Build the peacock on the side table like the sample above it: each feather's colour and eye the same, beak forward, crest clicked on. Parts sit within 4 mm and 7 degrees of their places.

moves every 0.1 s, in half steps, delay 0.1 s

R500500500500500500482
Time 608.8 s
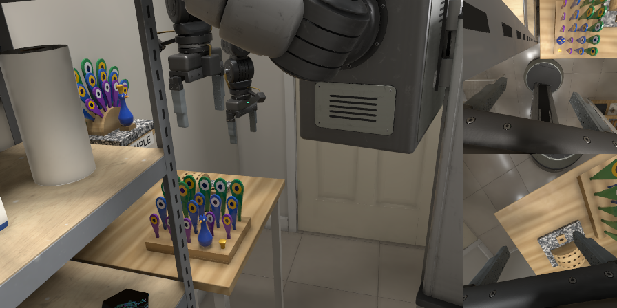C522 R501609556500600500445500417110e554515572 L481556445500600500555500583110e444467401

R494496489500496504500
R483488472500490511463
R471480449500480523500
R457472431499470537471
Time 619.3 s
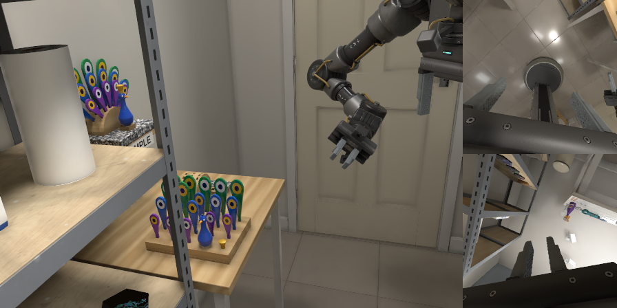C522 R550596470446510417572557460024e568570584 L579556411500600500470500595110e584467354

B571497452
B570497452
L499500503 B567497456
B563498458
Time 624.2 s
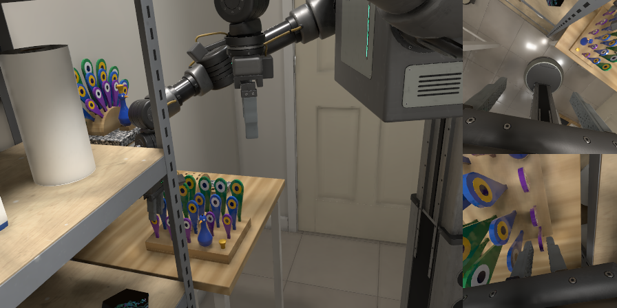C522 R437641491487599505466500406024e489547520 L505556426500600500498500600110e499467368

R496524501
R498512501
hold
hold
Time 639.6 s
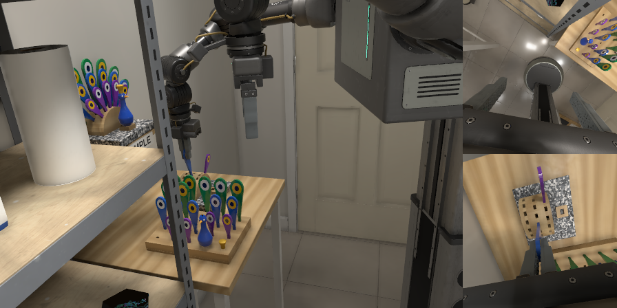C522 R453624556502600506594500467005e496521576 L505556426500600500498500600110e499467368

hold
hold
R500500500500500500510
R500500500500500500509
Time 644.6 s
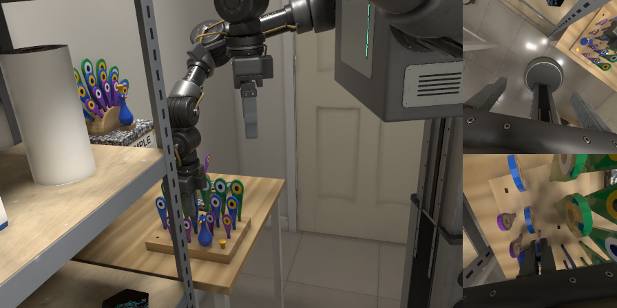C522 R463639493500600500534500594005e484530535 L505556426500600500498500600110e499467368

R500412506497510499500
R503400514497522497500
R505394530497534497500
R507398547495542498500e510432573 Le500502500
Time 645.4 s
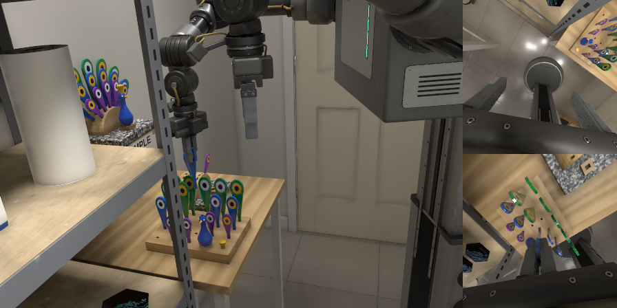C522 R465602511501600494575504566005e489507564 L505556426500600500498500600110e499467368

R505464605494556496500
R500478611492556496500
R496498610492558496500e560502589
R492514610492558496500e557510575
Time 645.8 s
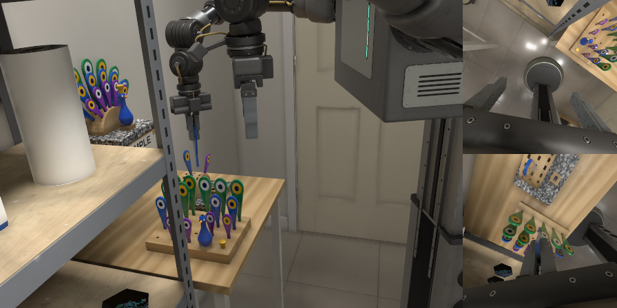C522 R465597533500599488595504531005e502505585 L505556426500600500498500600110e499467368

R486528606494554496500
R482538602495554498500
R480552597495552498500
R478558591495548498500
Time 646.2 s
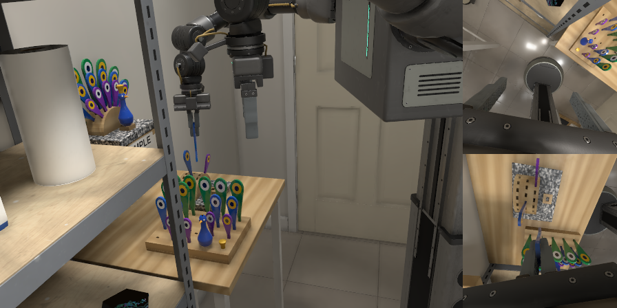C522 R462605554497599484600502492005e511511595 L505556426500600500498500600110e499467368

R480560580497540497500
R481556565497532499500
R486548542498522501500
R491536522500512500500
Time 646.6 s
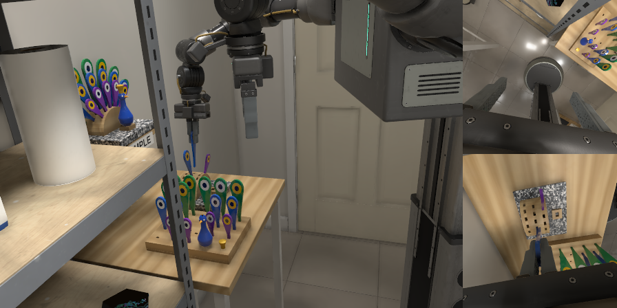C522 R458617568495598482595499469005e514519597 L505556426500600500498500600110e499467368

R496518506501504502500
R498506501
hold
hold
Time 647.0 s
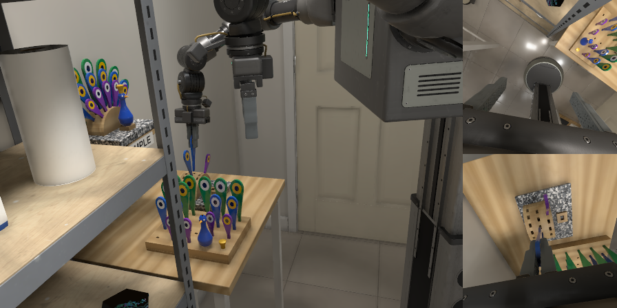C522 R458619569494598483594500467005e514520597 L505556426500600500498500600110e499467368

R500500500
R501504497
R501508497
R501510497
R501510497
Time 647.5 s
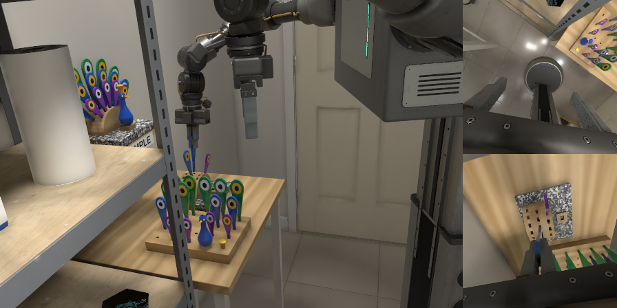C522 R458620569494598483594500467005e513521597 L505556426500600500498500600110e499467368

R501512497
R499512498
R499512498
R499510498497500499500
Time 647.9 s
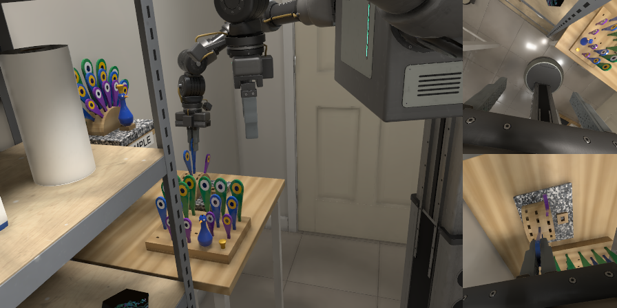C522 R458623569494598483594500467005e513522596 L505556426500600500498500600110e499467368

R499510498
R499512498498500501500e497502497
R499512498
R499510498498500501500
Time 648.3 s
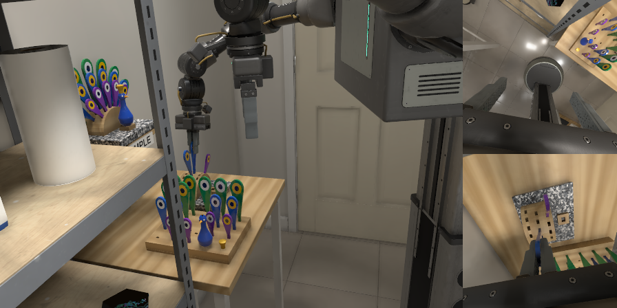C522 R458625568494598481594500467005e512523595 L505556426500600500498500600110e499467368

R499510498
R501508497498500501500
hold
hold
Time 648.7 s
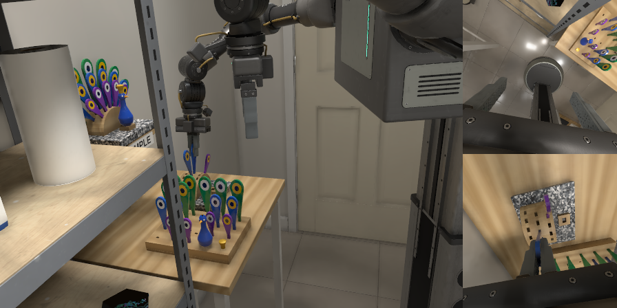C522 R458627568494598481594500467005e512524595 L505556426500600500498500600110e499467368

R499500498500500500510
R499500498500500500509
hold
hold
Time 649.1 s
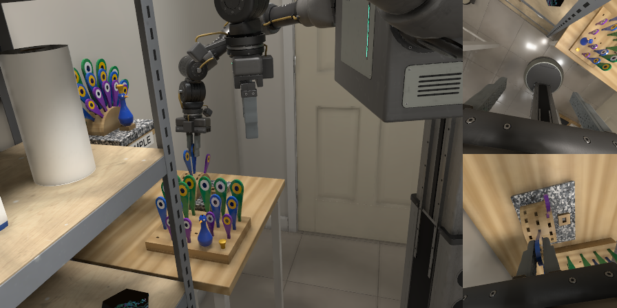C522 R457627568493598481594500467014e512524595 L505556426500600500498500600110e499467368

hold
R501480502
R500452500
R499422498500496500500
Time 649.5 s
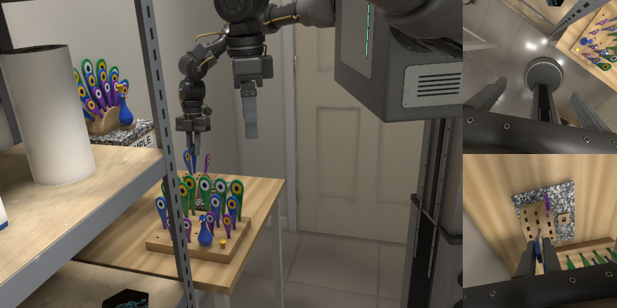C522 R457623568493598481594500467014e513522596 L505556426500600500498500600110e499467368

R502404495503492501510
R506404475508478504500
R508414448513460506500e488442492
R510438424517446506500e469450475
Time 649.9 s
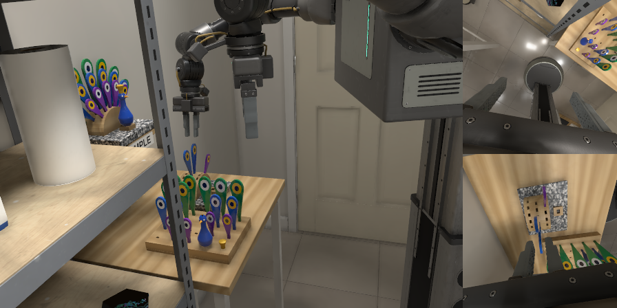C522 R458604563493599484598504482024e514511598 L505556426500600500498500600110e499467368

R510458411520438508500e460464461
R510480405520436508500e451476448
R509494409520438508500e449482442
R505506411519438510500e445486433
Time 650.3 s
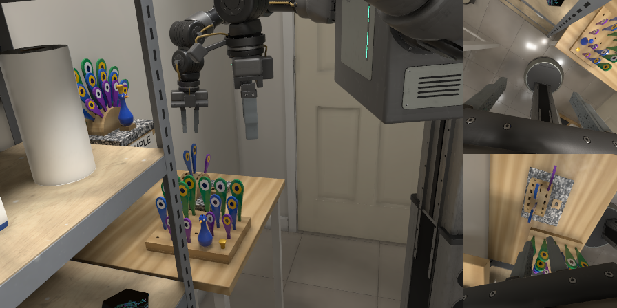C522 R460599544492600495596509527024e504505588 L505556426500600500498500600110e499467368

R505518415519438510500e449496431
R503526416519438510500
R501534416521438509500
R496538414521438509500
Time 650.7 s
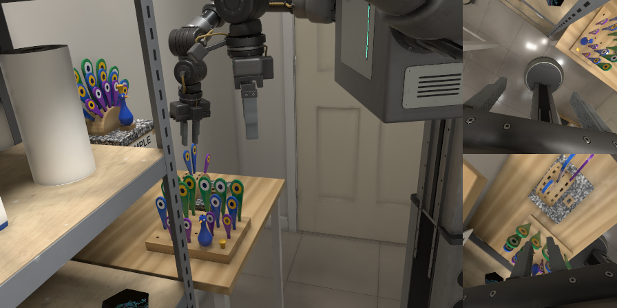C522 R460603527485599504574509566024e494506573 L505556426500600500498500600110e499467368

R495550412521438509500
R495554417518444508500
R494554427514454508500
R495548451508468505500
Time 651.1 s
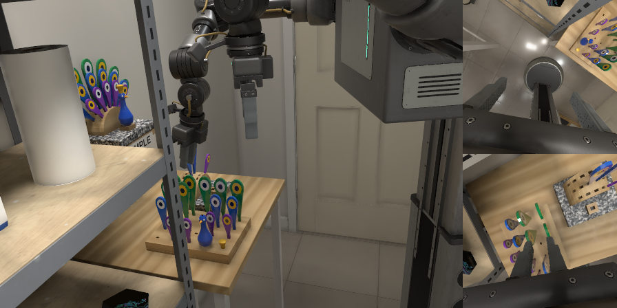C522 R459614510476597509542501591024e485513553 L505556426500600500498500600110e499467368

R495540474505482502500
R495524491503492501500
R497510499501498502500
hold
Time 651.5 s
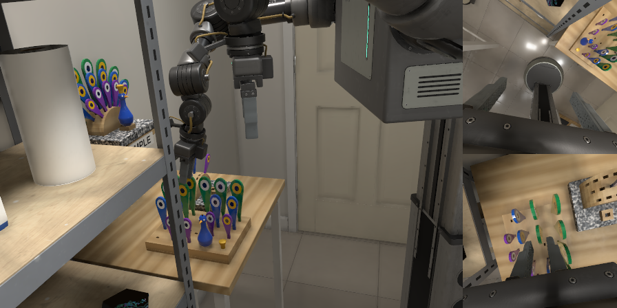C522 R458620507474596510534499594024e484517549 L505556426500600500498500600110e499467368

hold
R496516501e499504498
R491536503
R487550505
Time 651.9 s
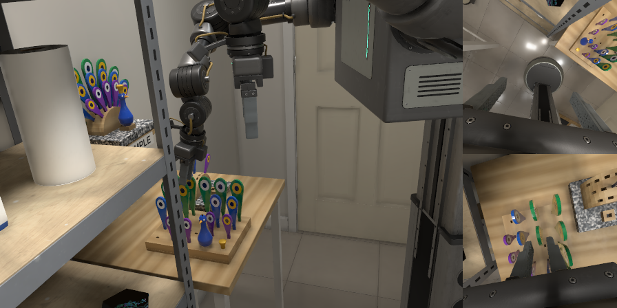C522 R457623507474596510534500594024e484519548 L505556426500600500498500600110e499467368

R485548506
R489540504
R492528503
R496514501
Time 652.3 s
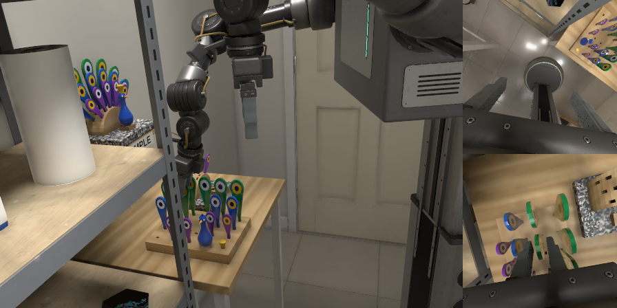C522 R454632508474596510534499594024e485525547 L505556426500600500498500600110e499467368

hold
hold
R502500499500500500476
hold
hold
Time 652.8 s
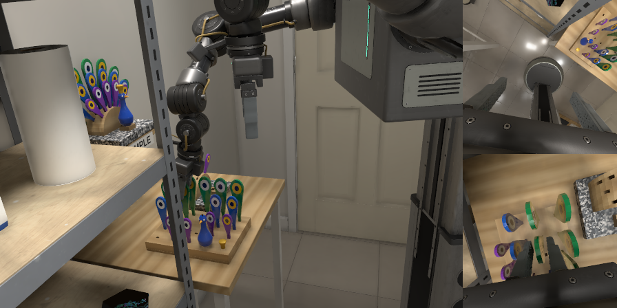C522 R454633508474596510534500594024e485526547 L505556426500600500498500600110e499467368

hold
hold
hold
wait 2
R500472500
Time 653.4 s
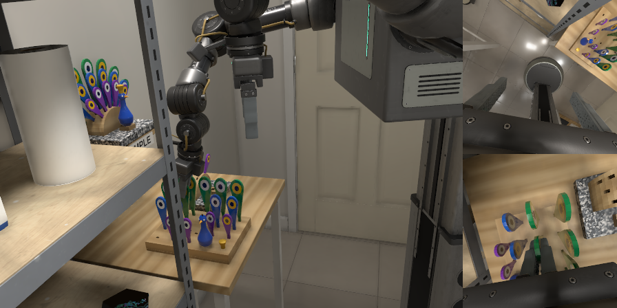C522 R454633508474596510534500594005e485526547 L505556426500600500498500600110e499467368

R501442502
R500412504497508499500
R499400509495518498500e499424522
R497390514492528496500e503420525
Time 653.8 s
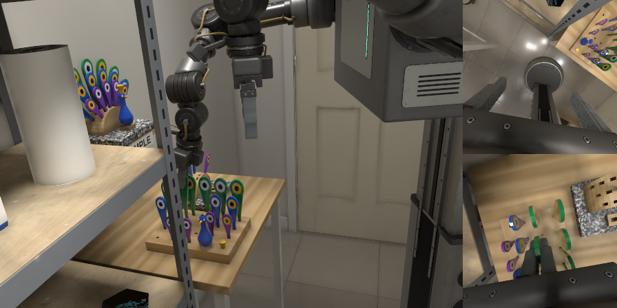C522 R454620508475596509537501593005e485515550 L505556426500600500498500600110e499467368

R496390525492534495500
R497396539492538495500
R497402555492540495500
R498420575492542495500
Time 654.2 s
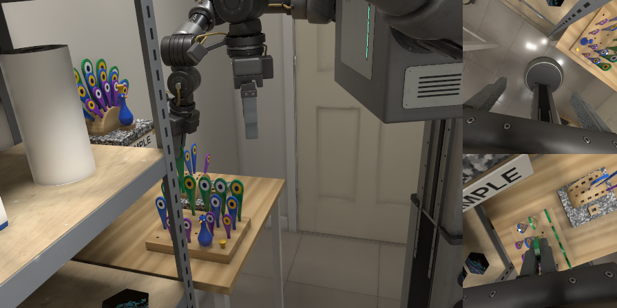C522 R454598515479597509558505581005e488501560 L505556426500600500498500600110e499467368

R500440592491544493500
R500462604489544493500
R500476611490544495500e548488583
R503484612490546495500e550490577
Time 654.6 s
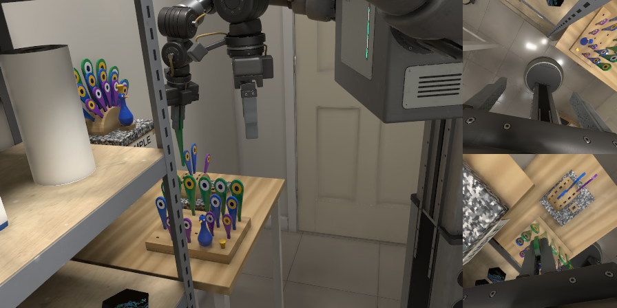C522 R454587534486599507580507559005e497496577 L505556426500600500498500600110e499467368

R504486609492546495500e547482564
R507486611492546495500e551486562
R507486611490544495500e552492560
R509492610490544495500
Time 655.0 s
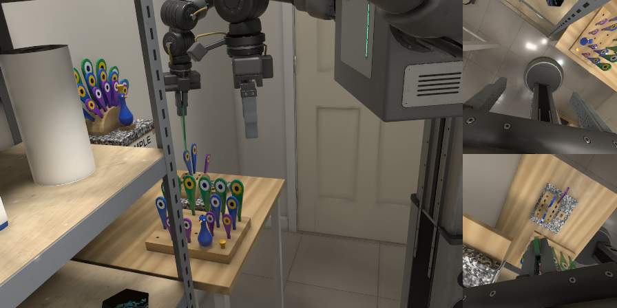C522 R455584556491600504595507529005e508494590 L505556426500600500498500600110e499467368

R507502611490544495500
R505524600492542495500
R502548587492540495500
R497576556492538496500
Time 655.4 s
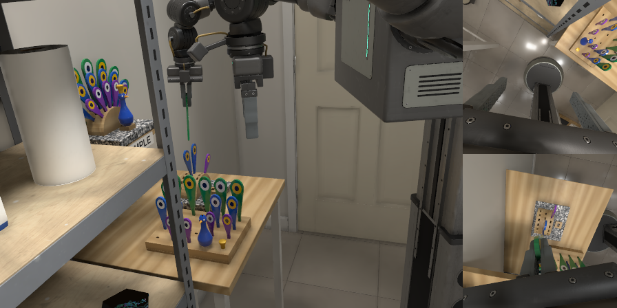C522 R457586578495600498600505499005e515499597 L505556426500600500498500600110e499467368

R494596525492536496500
R494598500495532498500
R495586487495526498500
R496568482496518500500
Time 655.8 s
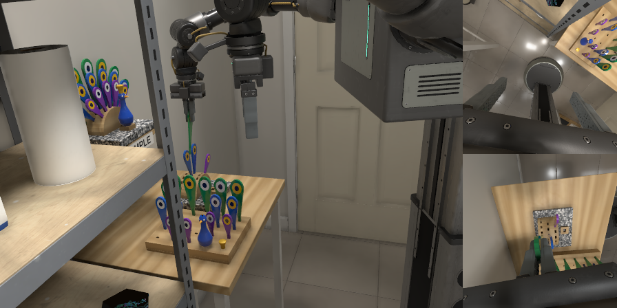C522 R456605583497600494597501474005e512511596 L505556426500600500498500600110e499467368

R498550484498512501500
R500526489500506500500
R500510496
hold
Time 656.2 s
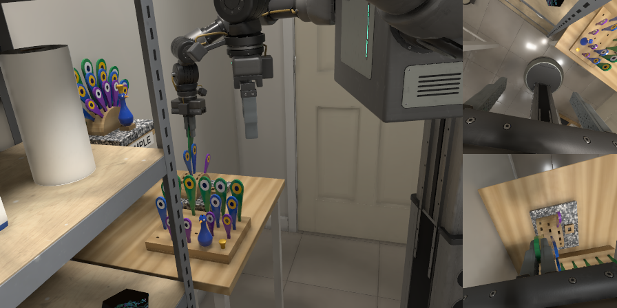C522 R455614580497600493594500467005e510515594 L505556426500600500498500600110e499467368

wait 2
R501502497498500501500
R500508496
R502510495
R500510496
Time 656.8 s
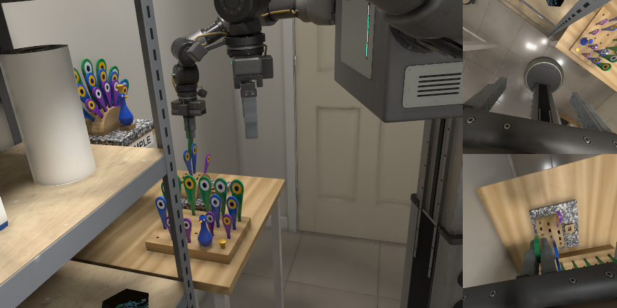C522 R455615580497600492594500467005e510516594 L505556426500600500498500600110e499467368

R499510496
R499510496
R499510496
R499510496
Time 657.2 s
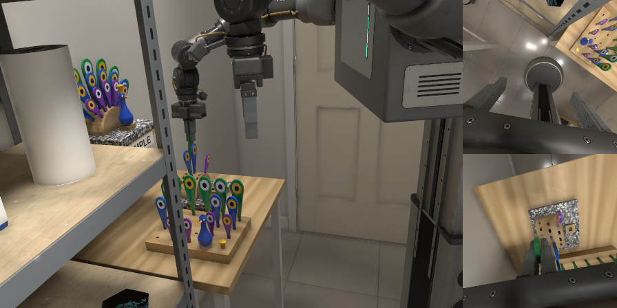C522 R455617579497600492594500467005e510518594 L505556426500600500498500600110e499467368

R499512496498500501500
R501512497
R499512498
R499510498498500501500
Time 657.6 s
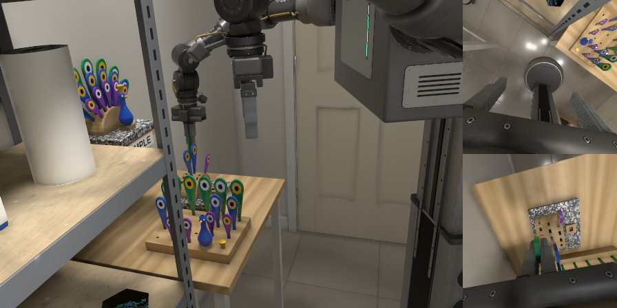C522 R455620579497600491594500467005e510519593 L505556426500600500498500600110e499467368

R499510498
R501508497
R501506497
hold
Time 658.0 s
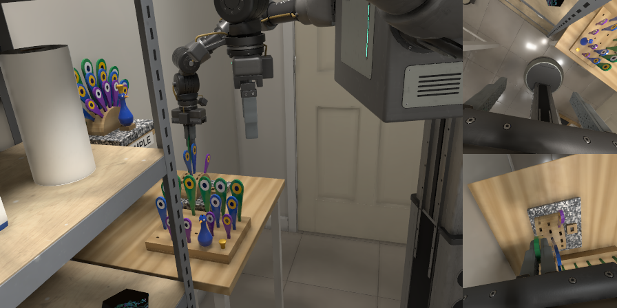C522 R455622578496599490594500467005e509520593 L505556426500600500498500600110e499467368

hold
R500500500
hold
hold
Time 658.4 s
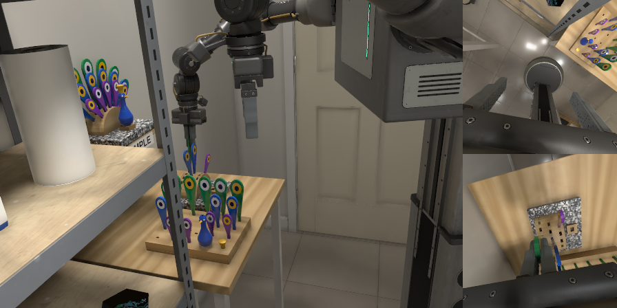C522 R455622578496599490594500467005e509520593 L505556426500600500498500600110e499467368

hold
R500500500500500500510
R500500500500500500509
hold
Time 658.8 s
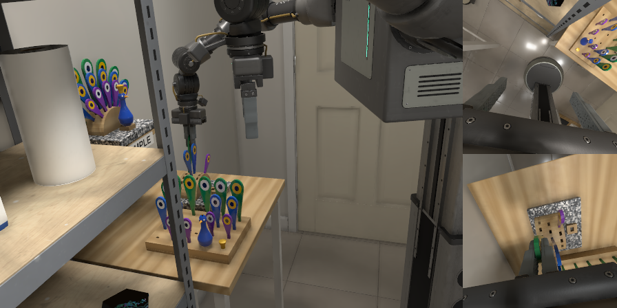C522 R455622578497599490594500467014e509520593 L505556426500600500498500600110e499467368

hold
R500490500
R502464499
R501436497498498501500
R499410496498494501500
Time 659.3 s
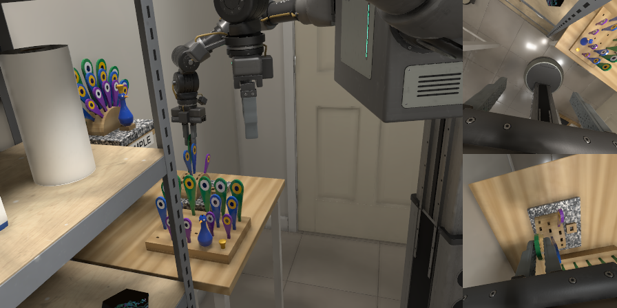C522 R455617578496599490594500467014e511517595 L505556426500600500498500600110e499467368

R501402485500484500510
R506408457499468498500
R510432430499452498500
R513458408499442498500e475464473
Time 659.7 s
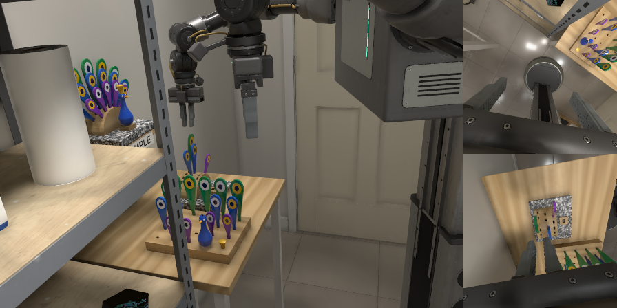C522 R455599573498599489598500482023e511507595 L505556426500600500498500600110e499467368

R516482398499436498500
R520500399499434498500
R522514404497434499500
R522526409497434499500
